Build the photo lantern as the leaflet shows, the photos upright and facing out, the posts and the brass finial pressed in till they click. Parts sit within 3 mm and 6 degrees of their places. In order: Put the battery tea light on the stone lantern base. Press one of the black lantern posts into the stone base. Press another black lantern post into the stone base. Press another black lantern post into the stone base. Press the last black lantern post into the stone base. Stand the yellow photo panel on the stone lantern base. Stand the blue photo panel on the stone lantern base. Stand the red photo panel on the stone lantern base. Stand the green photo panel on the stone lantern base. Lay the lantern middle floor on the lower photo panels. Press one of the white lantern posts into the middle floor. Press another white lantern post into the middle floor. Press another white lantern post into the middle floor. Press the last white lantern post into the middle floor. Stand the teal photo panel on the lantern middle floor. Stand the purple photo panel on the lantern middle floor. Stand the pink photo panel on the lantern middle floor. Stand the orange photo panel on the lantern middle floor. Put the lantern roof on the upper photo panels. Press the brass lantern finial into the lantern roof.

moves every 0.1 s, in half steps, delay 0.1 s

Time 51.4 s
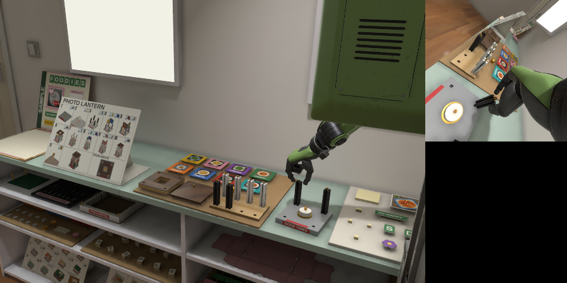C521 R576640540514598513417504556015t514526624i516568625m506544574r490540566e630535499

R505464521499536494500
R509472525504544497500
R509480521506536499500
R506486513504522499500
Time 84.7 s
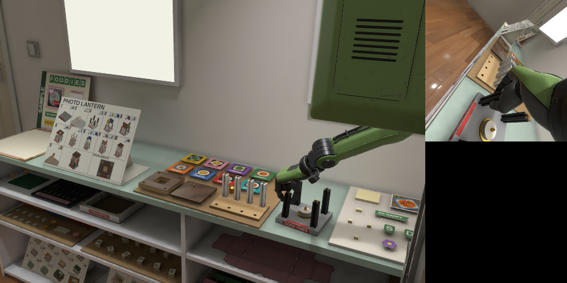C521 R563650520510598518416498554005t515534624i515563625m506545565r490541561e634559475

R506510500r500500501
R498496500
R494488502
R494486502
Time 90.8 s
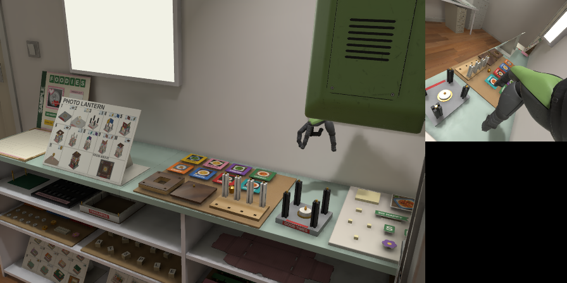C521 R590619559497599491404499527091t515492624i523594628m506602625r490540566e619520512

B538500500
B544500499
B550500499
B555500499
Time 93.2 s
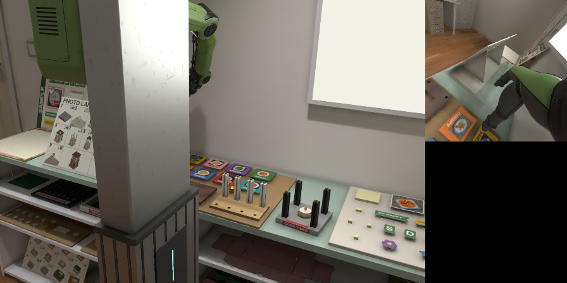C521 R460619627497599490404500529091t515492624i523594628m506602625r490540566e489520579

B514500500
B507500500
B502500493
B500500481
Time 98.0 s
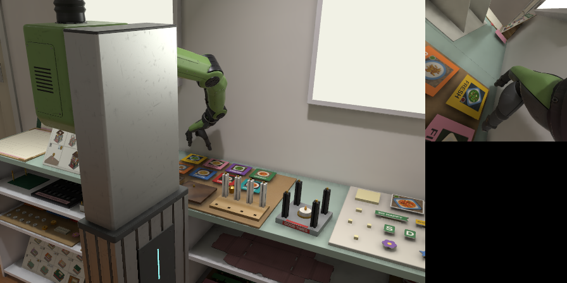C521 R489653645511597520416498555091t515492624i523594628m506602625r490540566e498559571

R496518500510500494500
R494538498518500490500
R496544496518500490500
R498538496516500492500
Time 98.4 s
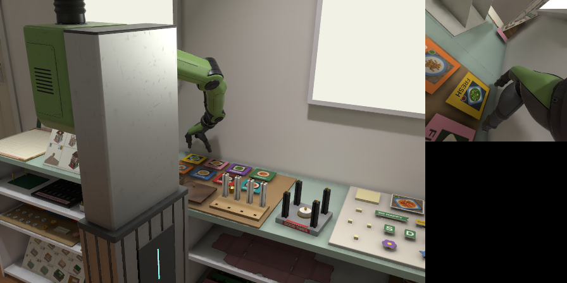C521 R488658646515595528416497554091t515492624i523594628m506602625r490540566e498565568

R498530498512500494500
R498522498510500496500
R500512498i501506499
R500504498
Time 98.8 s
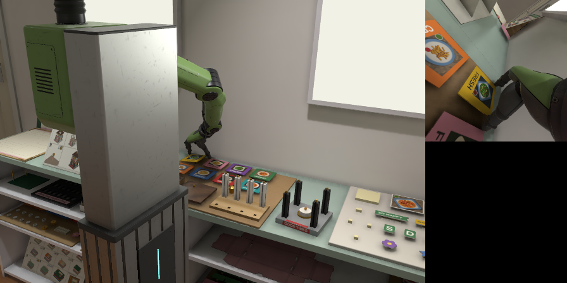C521 R488664646519592536416496554091t515492624i523594628m506602625r490540566e498570565

hold
Ri500505498
Ri500505498
R500496500
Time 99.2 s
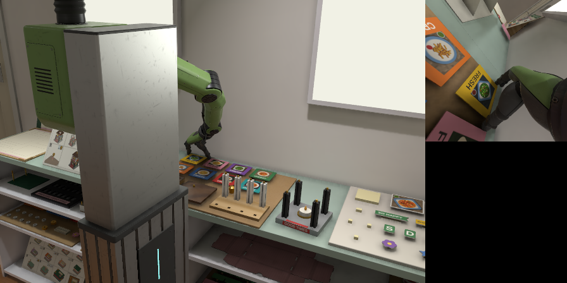C521 R488664646519591536416496554093t515492624i523598627m506602625r490540566e498571565

R500492500498500500500
R500488500496500502500
R500486500496500502500
R500486500496500502500
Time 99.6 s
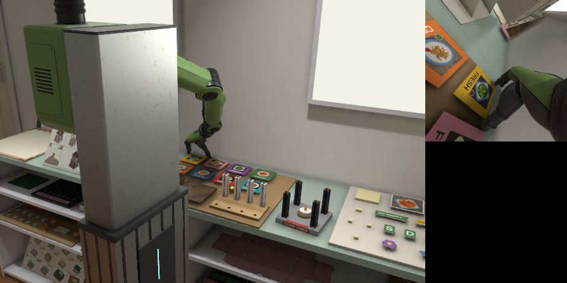C521 R488663646518592534416497554093t515492624i523598627m506602625r490540566e498569566

R500484500494500504500t500496499i501507498m500504500
R500478500492500506500i501508498
R502474502490500506500m500504500
R500482500i500503499
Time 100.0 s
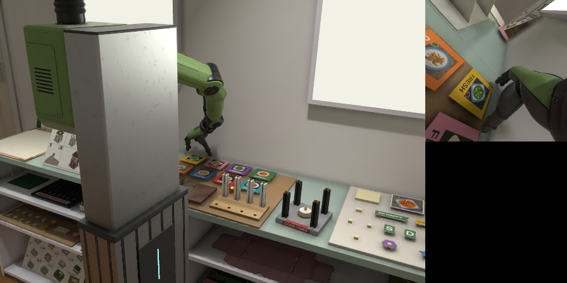C521 R488658646515595528416497554096t515488623i524604625m506606625r490540566e498564568

hold
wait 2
Rt500504501i500496501m500496500
Rt500507502i500498501m500498500r500500499
Rr500500498
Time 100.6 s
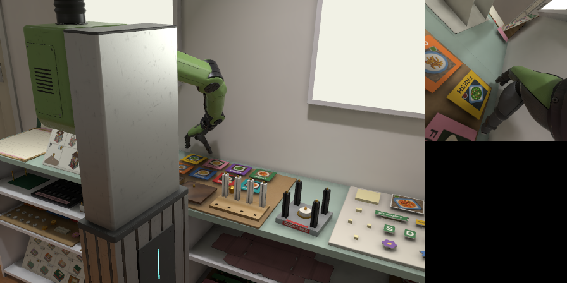C521 R488657646514595527416497554096t515490623i524603625m506604625r490540566e498563569

Rt500501500i500499500m500498500r500499500
Rr500500501
hold
hold
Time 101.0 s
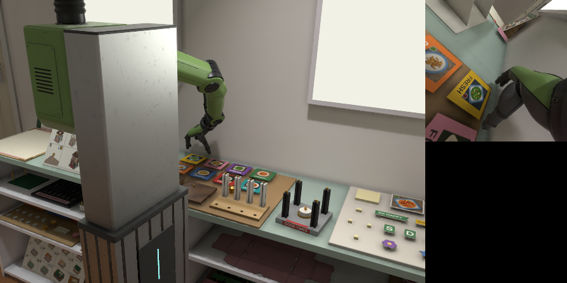C521 R488657646514595527416497554094t515493624i524602625m506602625r490540566e498563569

R500510498502508500500
R500520496502514498500
R498524496506512496500
R498522496508504496500
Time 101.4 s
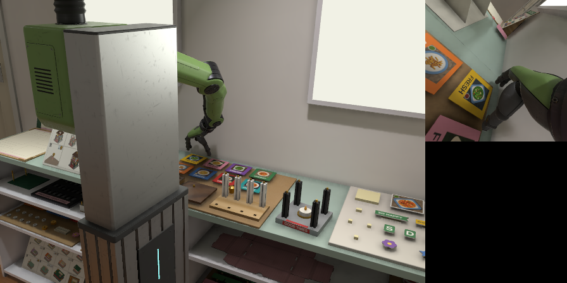C521 R488660645517595527419497559094t515492624i524602625m506602625r490540566e498565567

R498522496508500496500
R500516498508500496500
R500510500
hold
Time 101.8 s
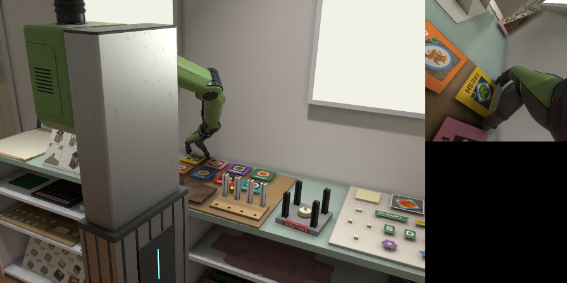C521 R488664645520593532420496560094t515492624i524602625m506602625r490540566e498570565

hold
hold
hold
R498500500500500498500t500506500i500495500m500496500
Rt500513500i500487500m500488500
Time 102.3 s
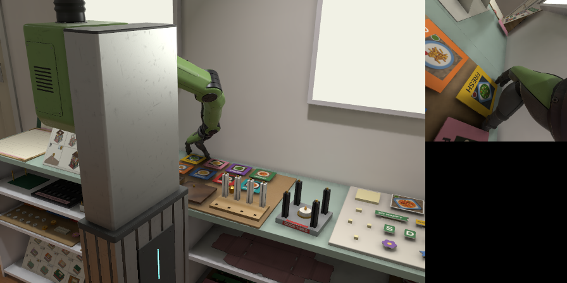C521 R488664645520592533420496560094t515492624i524601625m506602625r490540566e498570565

Rm500488500
R500500500t500502500i500501500m500501500
Rt501504501i499498501m500503500r500500499
Rt501504501i499495502r500500497
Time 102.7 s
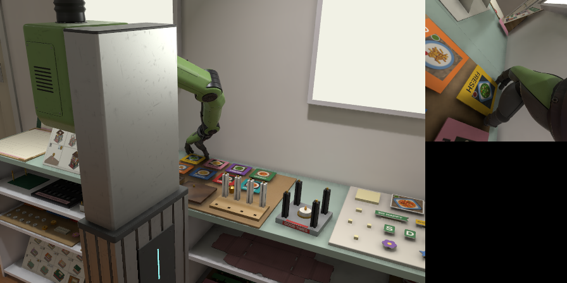C521 R488665645521592533420497560082t515499624i524598625m506594626r490540566e498570565

Rt500507501i499492501m500497500
Rr500500497
Rm500498500r500500497
Ri500495501
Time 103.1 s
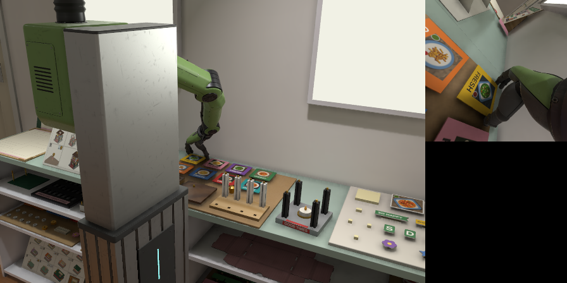C521 R488665645521592533420497560080t515499624i524596625m506593626r490540562e498570565

Rr500501497
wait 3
Rt501506501i499493501
R498500500
hold
hold
R500500500
R500494500498500502500
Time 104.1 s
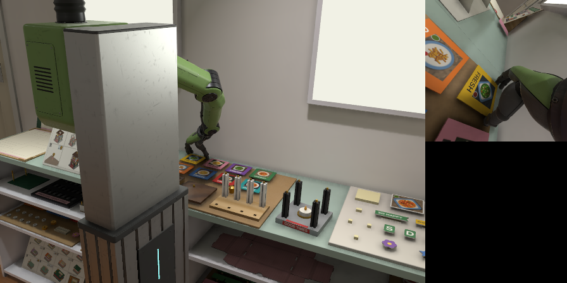C521 R488665645521592533420496560080t515500625i524597625m506593626r490541559e498570565

R502482502494500504500
R498472504490502504500
R492466508488508502500
R482470512490516496500
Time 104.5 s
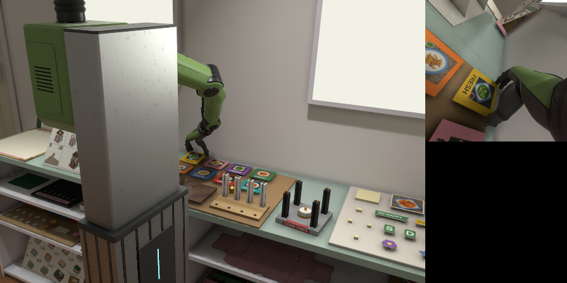C521 R487660646519594527422498562080t515500625i524597625m506593626r490541559e498563568

R472478516498524488500
R468482514506528484500
R468480508510530484500
R472478502514528484500
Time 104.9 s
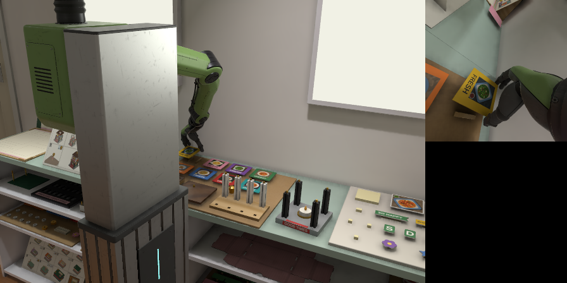C521 R482655648533591524436504576080t515500625i524597625m506593626r490541559e496554574

R476476498520528484500
R480472494522526482500
R482466488524524482500
R484460480524522482500
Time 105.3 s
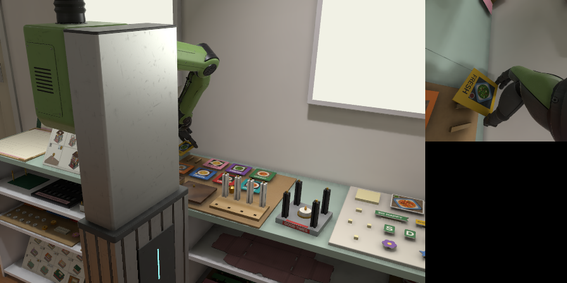C521 R478650648547584528450499586080t515500625i524597625m506593626r490541559e494551577

R486456472524520480500
R488450466524516478500
R490446460524514476500
R488440454522510472500
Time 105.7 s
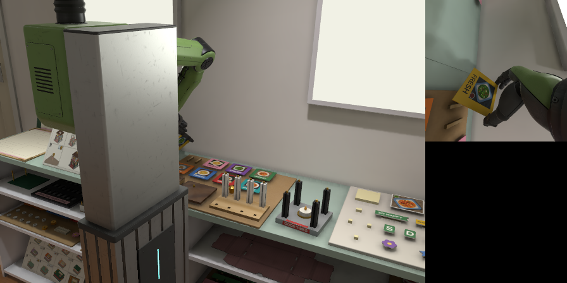C521 R475638641564568536462488592080t515500625i524597625m506593626r490541559e489545581

R488436448520508470500
R492438450516506472500
R494450458512506478500
R498466472508504484500
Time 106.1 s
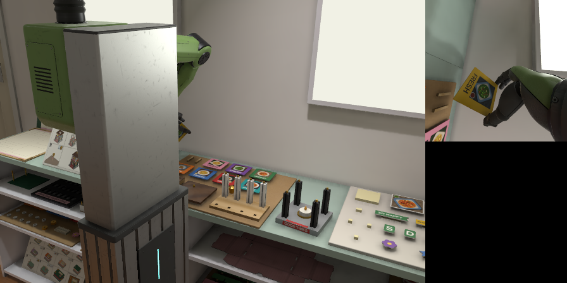C521 R473625631577550540463483592080t515500625i524597625m506593626r490541559e487543583

R500484488
R500496498
hold
hold
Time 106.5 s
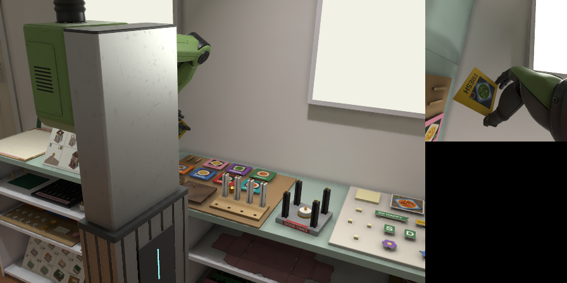C521 R473623629579547540463483592080t515500625i524597625m506593626r490541559e487543583

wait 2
B500500496
B500500488
B500500478
R502500498 B500500468
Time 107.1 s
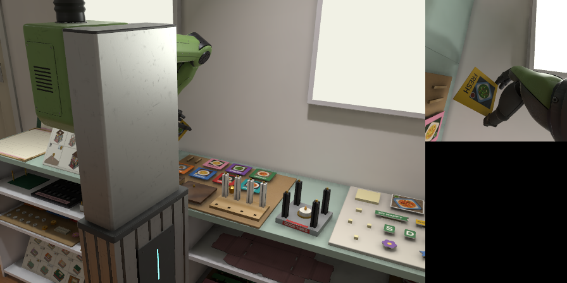C521 R477623629580547538465483592080t515500625i524597625m506593626r490541559e491543581

R502502498502500500500 B500500460
B500500453
R500500500 B500500446
R502498500 B500500439
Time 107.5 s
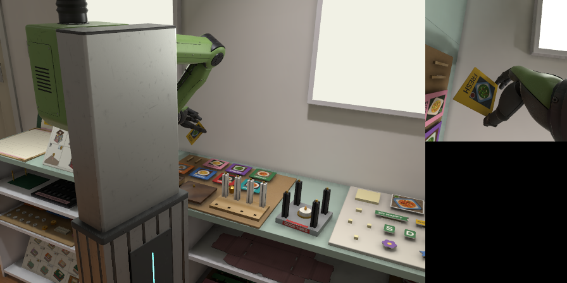C521 R497624622584547529477483596080t515500625i524597625m506593626r490541559e505543573

B500500433
B500500428
B500500423
B500500420
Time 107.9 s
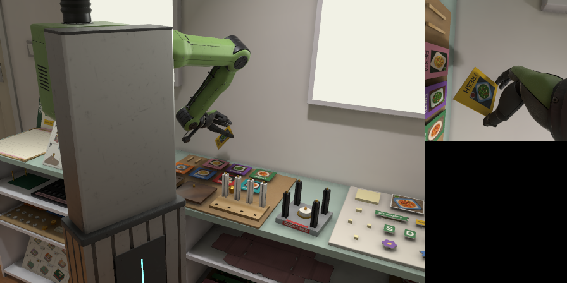C521 R523623609588546513494483598080t515500625i524597625m506593626r490541559e521543561

B500500418
B500500416
B500500416
B500500417
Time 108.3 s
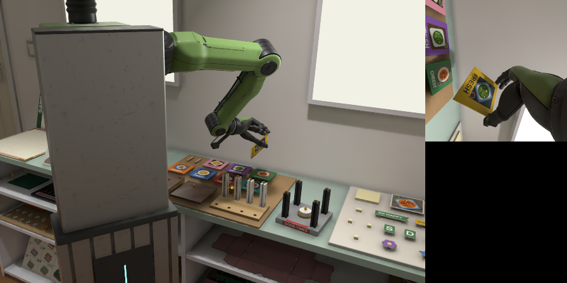C521 R555624583588546492518483597080t515500625i524597625m506593626r490541559e542543537

B500500419
B500500421
B500500425
B500500429
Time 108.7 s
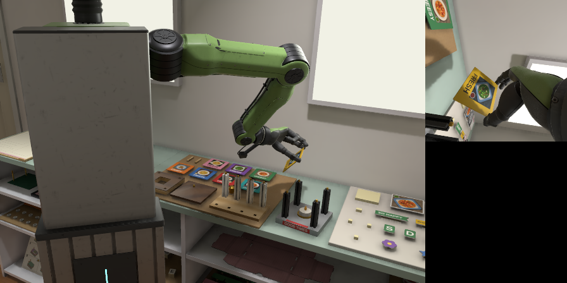C521 R583624547583546469543483588080t515500625i524597625m506593626r490541559e558543503

B500500435
B500500441
B500500449
B500500456
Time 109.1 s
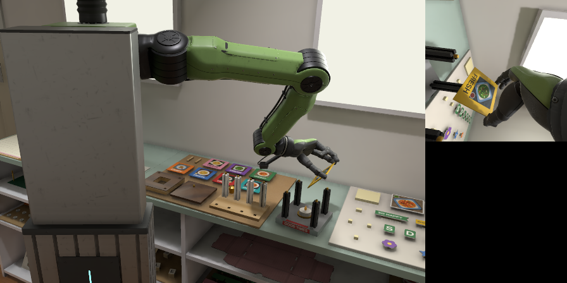C521 R595624518575546454559483579080t515500625i524597625m506593626r490541559e563543481

R499498502 B500500464
B500500473
B500500482
R499498502 B500500490
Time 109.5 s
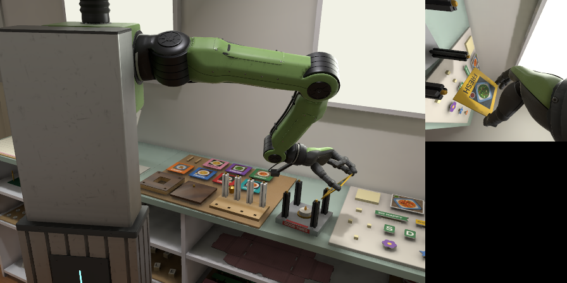C521 R600623502571546447567483573080t515500625i524597625m506593626r490541559e564543469

R498498504
hold
hold
R501504498
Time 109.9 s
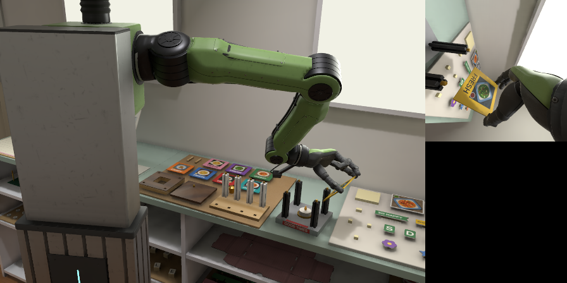C521 R600623500570547446567483572080t515500625i524597625m506593626r490541559e564543468

R507522485497498507500
R513542473496498514500
R504558473501498522500
R492562483505496527500
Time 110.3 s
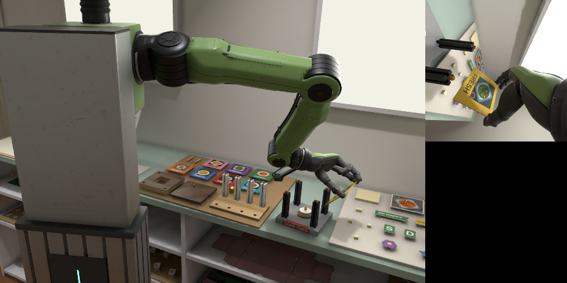C521 R602629497567550446568489573080t515500625i524597625m506593626r490541559e563545466

R478538499504494520500
R470508513503492508500
R469484519498494499500
R472472518496496494500
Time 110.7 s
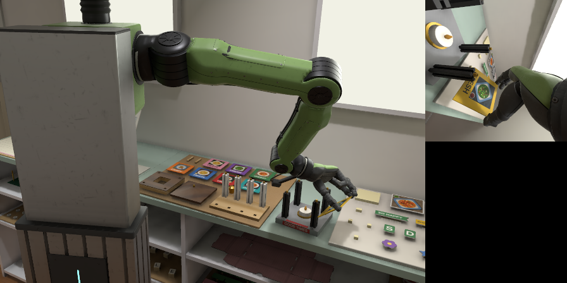C521 R597636497563559450565494576080t515500625i524597625m506593626r490541559e563544467

R470468517498496490500
R467466518498496490500
R464466525498496495500
R458468529501498498500
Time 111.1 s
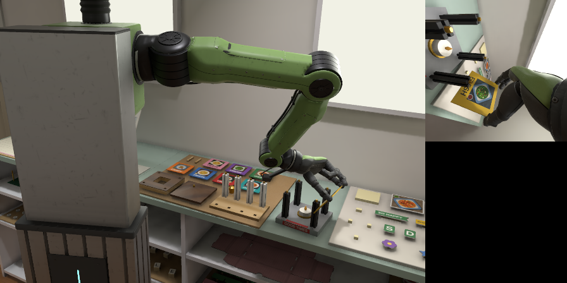C521 R590629501568554451562492578080t515500625i524597625m506593626r490541559e564542470

R456472528503498503500
R455480530506500507500
R455488532509500513500
R454494534513500515500
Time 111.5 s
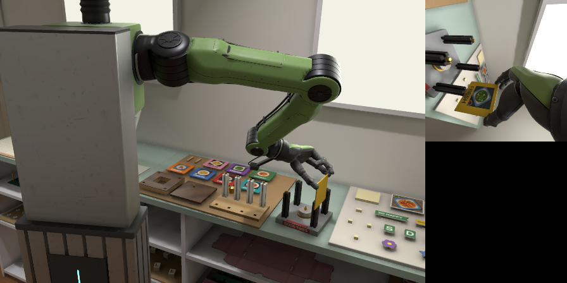C521 R581624508566558453562492578080t515500625i524596625m506593626r490541559e563546465

R458490538511498514500
R465484548509498513500
R475482563508500512500
R483484576509500513500
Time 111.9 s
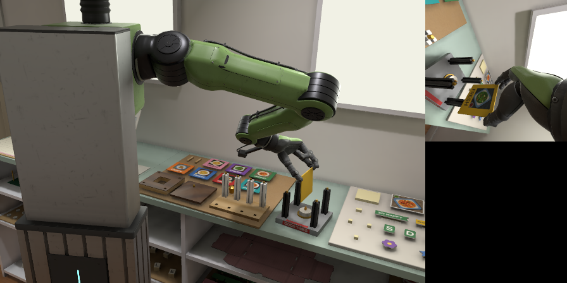C521 R572622517560568458563492578080t515499625i524596625m506593626r490541559e559560459

R484490568509498513500
R486498549508498510500
R491500524
R497500507504500502500
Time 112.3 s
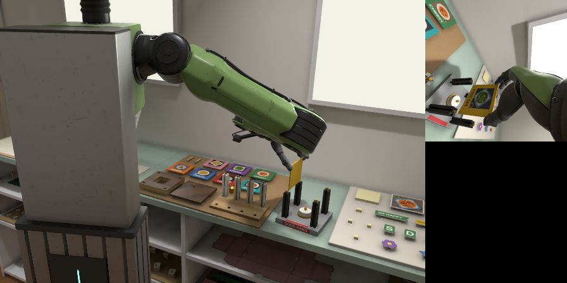C521 R569620530554575462563494577080t515499625i524596625m506593626r490541559e553574460

hold
hold
hold
hold
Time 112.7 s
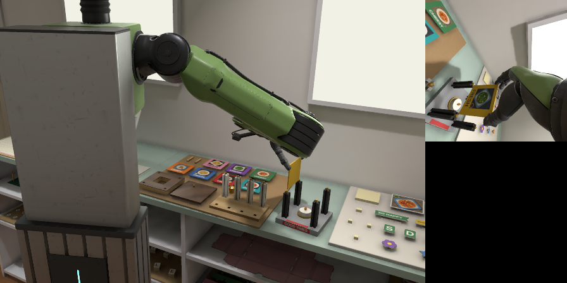C521 R568620530554576463563493577080t515499625i524596625m506593626r490541559e553574460

R500500500501496498500
R500502500503494499500
R501504498
R501504498
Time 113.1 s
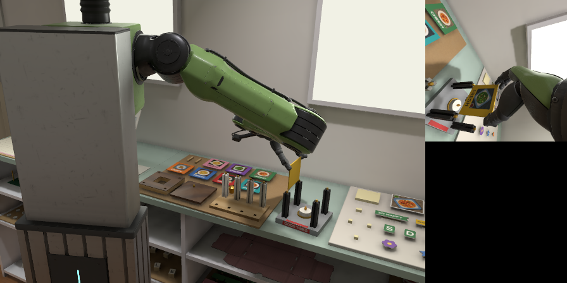C521 R569621530555576465561492579080t515499625i524596625m506593626r490541559e554571459

hold
hold
hold
R498506499499500502500
R498510499501500503500
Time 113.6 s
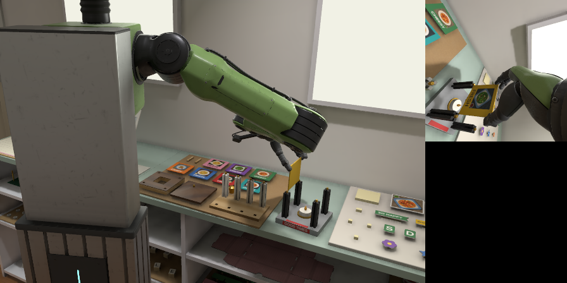C521 R569621530555576465561492579080t515499625i524596625m506593626r490541559e554572459

R500508500
R500506500
R500506500501500503500
R500508500
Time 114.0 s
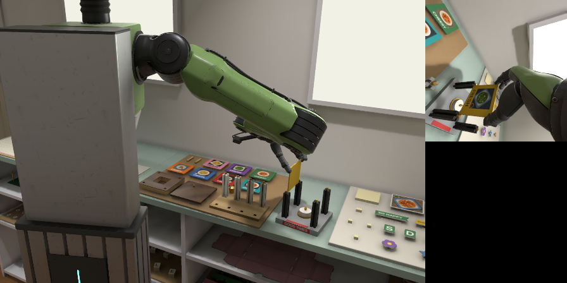C521 R569623530554577466561493579080t515499625i524596625m506593626r490541559e554572459

R500508500501500503500
R497506501
R497504501502500501500
hold
